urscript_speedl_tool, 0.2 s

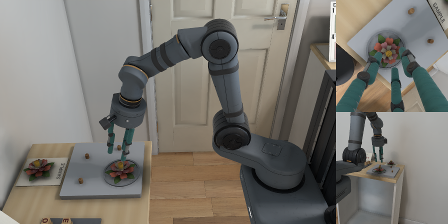R -174 749 799, -25 97 1, -97 -25 -6, 42. Base. Camera 871, -1 60 80, 100 2 0

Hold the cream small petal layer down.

speedl(in_tool([0.008, -0.014, -0.113, -0.65, -0.04, 0.00]), a=5)
rq_move(115)
set_base([0.000, 0.000, 0.00])
